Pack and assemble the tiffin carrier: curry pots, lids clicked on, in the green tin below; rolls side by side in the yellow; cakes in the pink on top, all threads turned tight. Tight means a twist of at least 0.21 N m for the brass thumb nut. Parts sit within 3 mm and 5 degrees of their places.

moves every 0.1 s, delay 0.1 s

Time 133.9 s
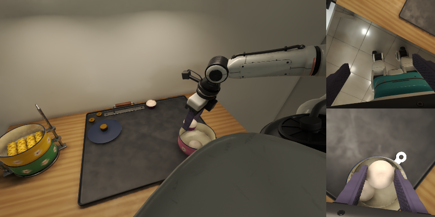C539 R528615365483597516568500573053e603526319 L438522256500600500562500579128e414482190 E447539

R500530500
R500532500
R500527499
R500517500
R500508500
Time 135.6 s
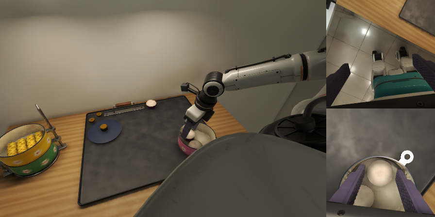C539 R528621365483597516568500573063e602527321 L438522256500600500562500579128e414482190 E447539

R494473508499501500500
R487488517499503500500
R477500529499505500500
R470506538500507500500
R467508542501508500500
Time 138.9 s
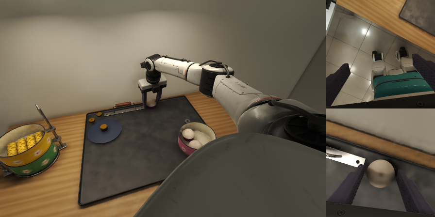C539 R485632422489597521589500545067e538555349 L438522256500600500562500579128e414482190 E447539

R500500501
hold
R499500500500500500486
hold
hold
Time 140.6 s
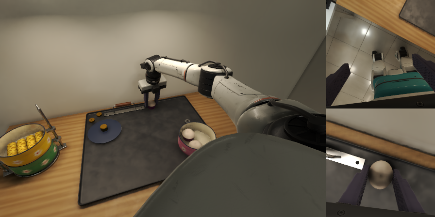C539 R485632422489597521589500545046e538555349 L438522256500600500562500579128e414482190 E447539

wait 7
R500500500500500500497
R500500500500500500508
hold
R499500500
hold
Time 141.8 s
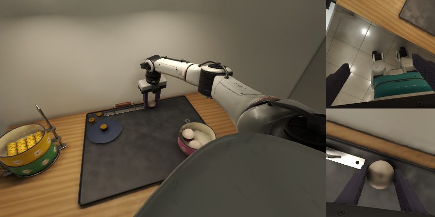C539 R485632422489597521589500545052e538555349 L438522256500600500562500579128e414482190 E447539

R499500500500500500490
R500500500500500500490
hold
hold
hold
R500500500500500500503
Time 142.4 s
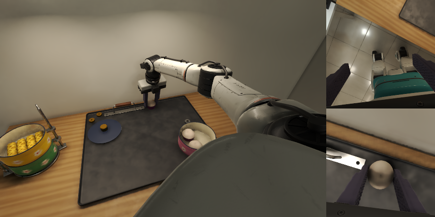C539 R485632422489597521589500545048e538555349 L438522256500600500562500579128e414482190 E447539

hold
hold
hold
R500500500500500500521
hold
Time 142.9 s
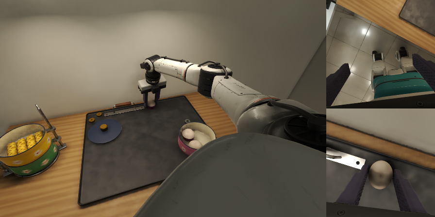C539 R485632422489597521589500545062e538555349 L438522256500600500562500579128e414482190 E447539

hold
hold
R500500500500500500497
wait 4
R500500500500500500497
hold
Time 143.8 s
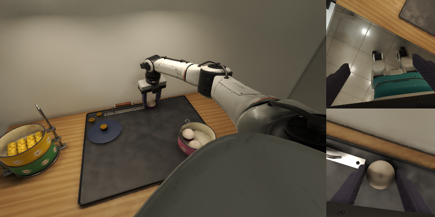C539 R485632422489597521589500545059e538555349 L438522256500600500562500579128e414482190 E447539

R500500500500500500497
hold
R500500500500500500497
hold
hold
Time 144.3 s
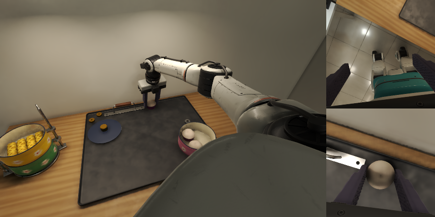C539 R485632422489597521589500545055e538555349 L438522256500600500562500579128e414482190 E447539

R501491499500499500500
R503482497500498500497
R509480491500494500496
R516484483500489500490
R522488478500485500500
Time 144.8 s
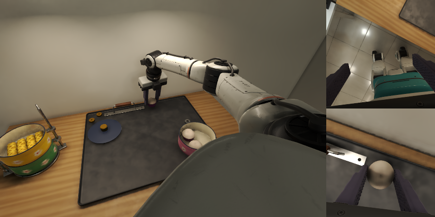C539 R487625419488597521586500551050e548552350 L438522256500600500562500579128e414482190 E447539

R516493484499489500504
R506498493
hold
hold
R500500500
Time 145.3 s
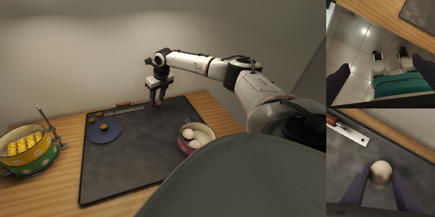C539 R493623414486597518579500561053e556550349 L438523256500600500562500579128e414482190 E447539

hold
R500502500
R500506500
R500511500
R500513500
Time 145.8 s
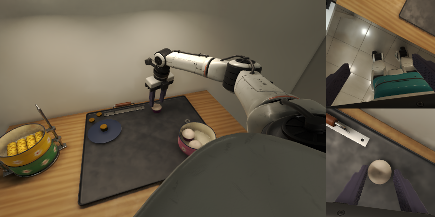C539 R493624414486597518579500561053e555551349 L438522256500600500562500579128e414482190 E447539

R500512500
R500509500
R500506500
R501504500
R501504500500500500514
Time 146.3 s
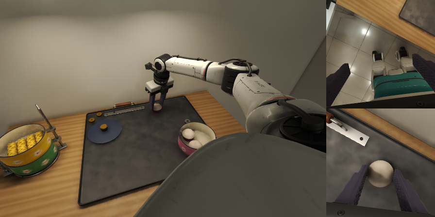C539 R492629414485597519579500561053e555553349 L438522256500600500562500579128e414482190 E447539

hold
hold
hold
hold
R500499500
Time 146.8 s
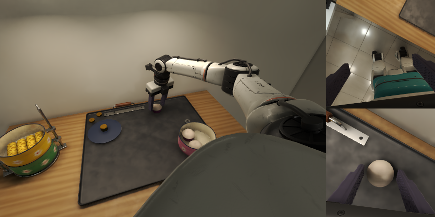C539 R493630414485597518579500561067e555553348 L438522256500600500562500579128e414482190 E447539

R500500500
R499505501
R498508502
R499505501
hold
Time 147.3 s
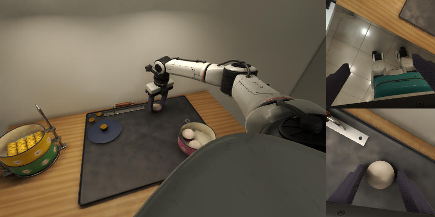C539 R492632414485597518579500561067e554554348 L438522256500600500562500579128e414482190 E447539

hold
hold
R500501499
R501500498
R501500499
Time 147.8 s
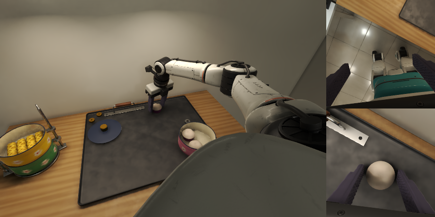C539 R492632414485597519579500561067e554554348 L438522256500600500562500579128e414482190 E447539

hold
R500500500500500500497
R500500500
hold
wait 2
R500500500500500500497
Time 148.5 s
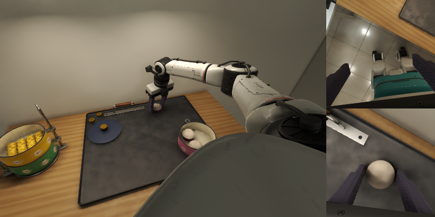C539 R492632414485597519579500561064e555554348 L438522256500600500562500579128e414482190 E447539

hold
R500500500500500500497
hold
R500500500500500500497
hold
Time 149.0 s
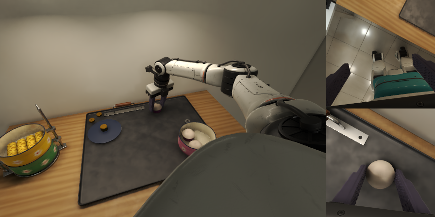C539 R492632414485597519579500561056e555554348 L438522256500600500562500579128e414482190 E447539

R500500500500500500497
hold
hold
hold
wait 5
R501493498500499500500
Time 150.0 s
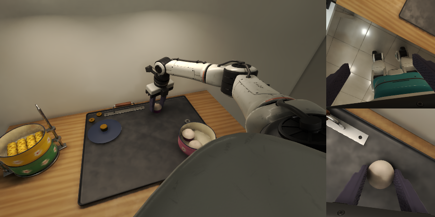C539 R492632414485597519579500561053e555554348 L438522256500600500562500579128e414482190 E447539

R504486496500497500500
R510484491500493500500
R515486484500489500500
R522488478500486500500
R525488474499484500500
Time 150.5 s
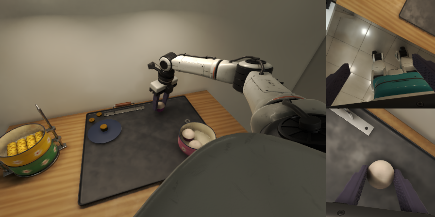C539 R499625407483597517569500572053e567549346 L438522256500600500562500579128e414482190 E447539

R526487473499482500500
R526487473499482500500
R526487473499482500500
R526488473499482500500
R527489473499482500500
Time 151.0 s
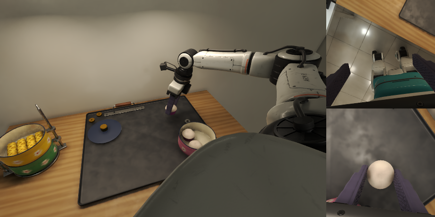C539 R513618392479597510541500591053e585539338 L438522256500600500562500579128e414482190 E447539

R527490472499482500500
R526491472500482500500
R526494473500482500500e521484480
R527497473499482500500e519488480
R527498473499482500500
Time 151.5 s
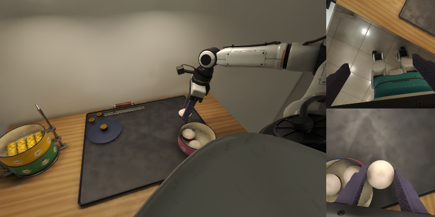C539 R528614377476597503508499600053e597529326 L438523256500600500562500579128e414482190 E447539

R527499473499483499500
R526500473499483499500
R525501475499483500500
R523500478500485500500
R518500483500489500500
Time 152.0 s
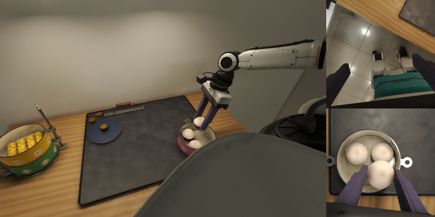C539 R541614363477597495477499597053e605522315 L438522256500600500562500579128e414482190 E447539

R511500488499493500500
R505500495499496500500
hold
R500500500
hold
R500502500
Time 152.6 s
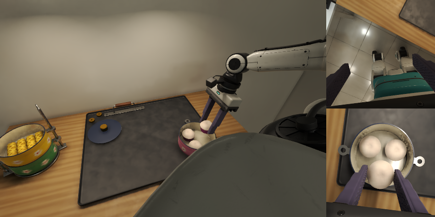C539 R544614360477597493470500596053e606521312 L438522256500600500562500579128e414482190 E447539

R500511500
R500521500
R500529500
R501532500
R501526500
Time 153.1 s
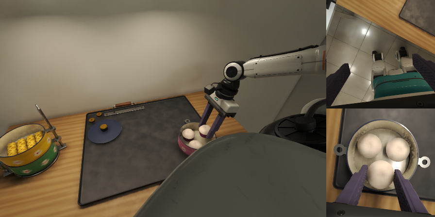C539 R544624360477597493470500596053e604523316 L438522256500600500562500579128e414482190 E447539

R500517500
R500508500
R500502500501500499510
hold
R501499500500500500500
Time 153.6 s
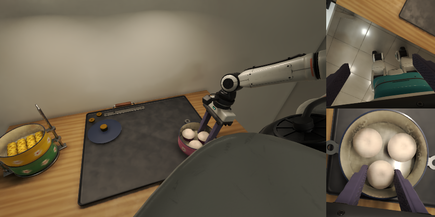C539 R544630360478597493470500595053e603524318 L438522256500600500562500579128e414482190 E447539

hold
R500500500
hold
hold
R500491500
R500481500
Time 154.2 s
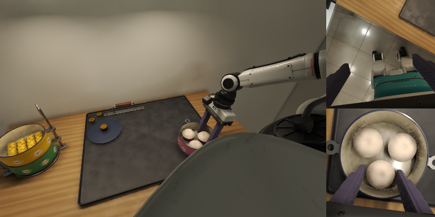C539 R544630360478597493470500596063e604524318 L438522256500600500562500579128e414482190 E447539

R500469500
R499463499500501500497e508496486
R497471499499505499500
R493483498498510498500
R488494497496520496500
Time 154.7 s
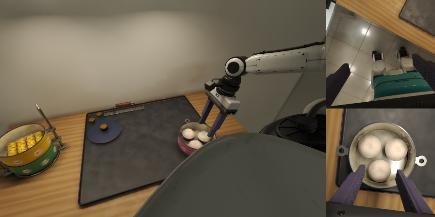C539 R543614360479597494476501597063e606521313 L438522256500600500562500579128e414482190 E447539

R483501495495529494500
R479503494495534493500
R478503493496536493497
R478504493497537493500
R479504493497538494497
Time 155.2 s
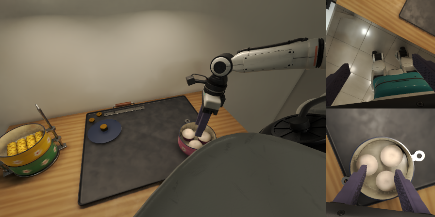C539 R534614357487599496533508594057e601523321 L438522256500600500562500579128e414482190 E447539

R478504493498539494500
R478505493499538494497
R479506494500537494500
R481505494500534495497
R485504495500526497500
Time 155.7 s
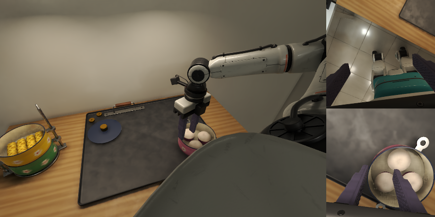C539 R522617353497600499587503550048e592531332 L438522256500600500562500579128e414482190 E447539

R490502497501518498497
R495501499501509499500
R499501500500503500497
R500500500
R500500500500500500497
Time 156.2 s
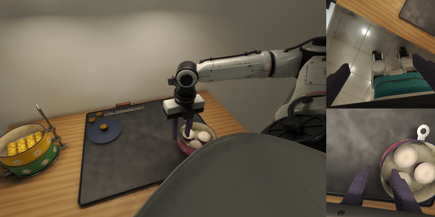C539 R518618352500600500596500529042e590534334 L438522256500600500562500579128e414482190 E447539

hold
R500500500500499500497
hold
R500500500500500500497
R500503500500500500480
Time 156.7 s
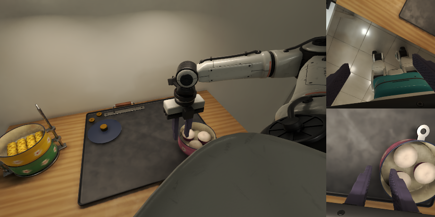C539 R518618352500600500596500529033e590534334 L438522256500600500562500579128e414482190 E447539

R500509500
R500516500
R500522500
R500523499
R501518500
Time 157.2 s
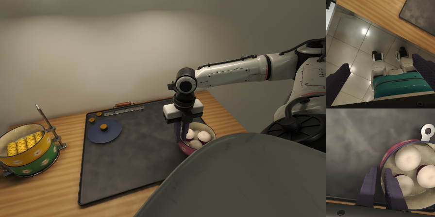C539 R518626352500600500596500529016e588536335 L438522256500600500562500579128e414482190 E447539

R501512500
R500506500
hold
hold
R500499500500500500484
hold
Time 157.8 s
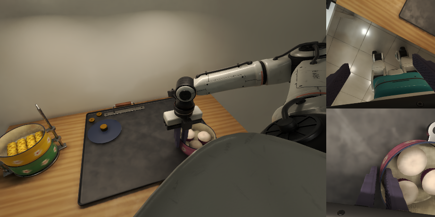C539 R518630352500600500596500529016e587537336 L438522256500600500562500579128e414482190 E447539

R500500500
hold
hold
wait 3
R500494500
R500488500
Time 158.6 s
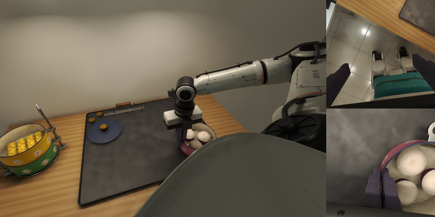C539 R518630352500600500596500530005e588537336 L438522256500600500562500579128e414482190 E447539

R500482501
R500478500
R500479500
R501484500
R500491500
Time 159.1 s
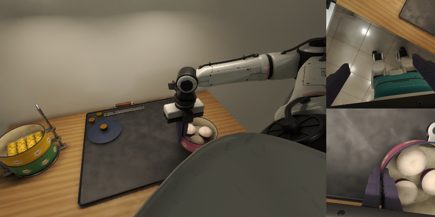C539 R518621352499600500596501529005e590534334 L438522256500600500562500579128e414482190 E447539

hold
hold
hold
B500500503
B500500513
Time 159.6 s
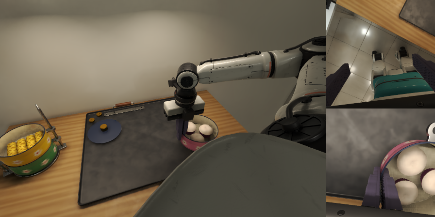C539 R518619352499600500596501529005e590534334 L438522256500600500562500579128e414482190 E447539

B500500527
R499499500500499498500 L499500499 B500500540
B500500552
B500500561
L500500499 B500500568
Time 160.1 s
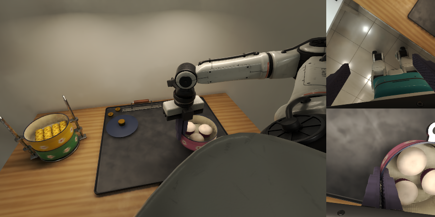C539 R518619352500600500595500530004e589535334 L438522256500600500562500579128e414482190 E447539

B500500572
L500500499 B500500574
R500499500 B500500572
B500500567
B500500560
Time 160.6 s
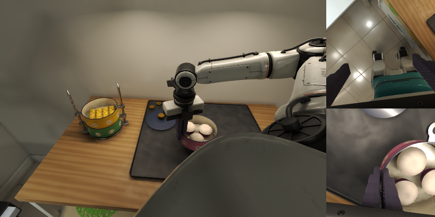C539 R518619352500600500595500530004e589535335 L438522256500600500562500579128e414482190 E447539

B500500551
B500500539
B500500526
R502499500 B500500512
L501500501
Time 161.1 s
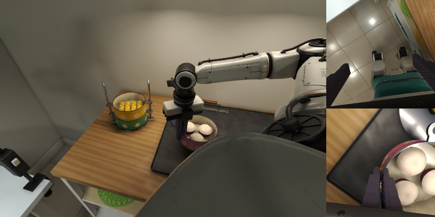C539 R518619352500600500595500530005e589535335 L438522256500600500562500579128e414482190 E447539

hold
hold
hold
R496493501500497499500
R493487503500495499500
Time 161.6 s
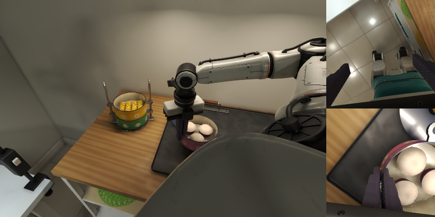C539 R518619352500600500595500532005e589535335 L438522256500600500562500579128e414482190 E447539

R489482505500492499500
R486479506500490500500
R485477507501489500500
R485476507501489499500
R486476507500489499500
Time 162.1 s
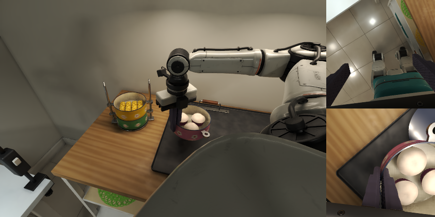C539 R511607356501600500587499548004e583539339 L438522256500600500562500579128e414482190 E447539

R486477507500489500500
R486477507500490500500
R485477506501490499500
R485477506501489499500
R486476507500490499500
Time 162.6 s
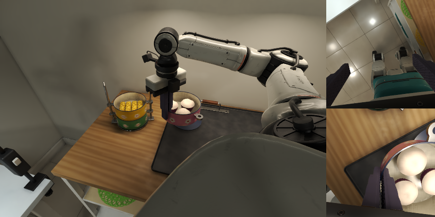C539 R503595359501600500576500565004e574544344 L438522256500600500562500579128e414482190 E447539

R487475506500491500500
R488475505501491500500
R489475505501492500500e485496506
R489475505501492500500e484491506
R489474506501492499500e482491506
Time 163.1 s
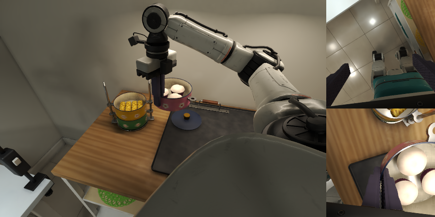C539 R496582362500600499564500577005e564544347 L438522256500600500562500579128e414482190 E447539

R488475505501491499500e483485506
R487477506500491500500e487481504
R487480506501491500500e488482503 Le499497499
R486486506501490500500e486486502
R485491507501489500500e485490502
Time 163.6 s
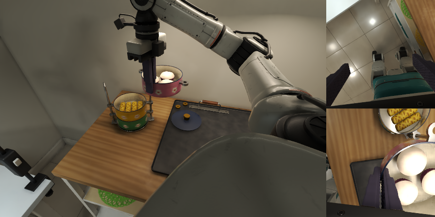C539 R489572366501600499549500587005e555536350 L438523256500600500562500579128e414482190 E447539

R485495507501489500500e485493502
R485498507501489500500e488493501
R485500507501489499500e489489500
R485499507501489499500e487489500
R485498507501489500500e488492500
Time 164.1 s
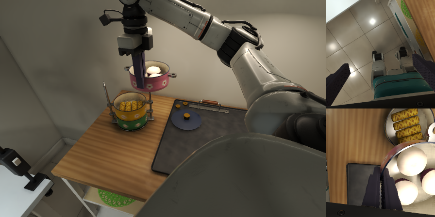C539 R481570369501600499529501596005e547530350 L438522256500600500562500579128e414482190 E447539

R485499507501489500500e489490499
R485499507501489500500
R485499507501489500500
R484499507501489500500
R485500507501489500500
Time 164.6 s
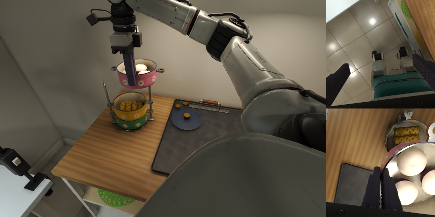C539 R473570373501600499508501600005e539527350 L438522256500600500562500579128e414482190 E447539

R485500507502489500500
R485499507502489500500
R487499506501491500500
R491499505501493500500
R495499503
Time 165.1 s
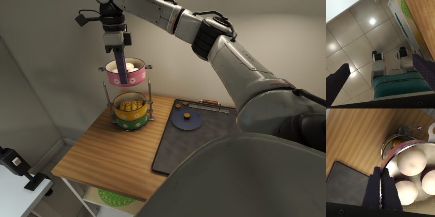C539 R466571377501600499490501599005e531527349 L438522256500600500562500579128e414482190 E447539

R498498501501499501500
hold
hold
R501507500
R501516500
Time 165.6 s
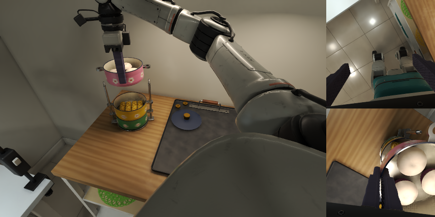C539 R465572377501600499489501599005e531527350 L438522256500600500562500579128e414482190 E447539

R501523501501500501500
R501525500
R500523500
R500519500e504505501
R500517500e503504501
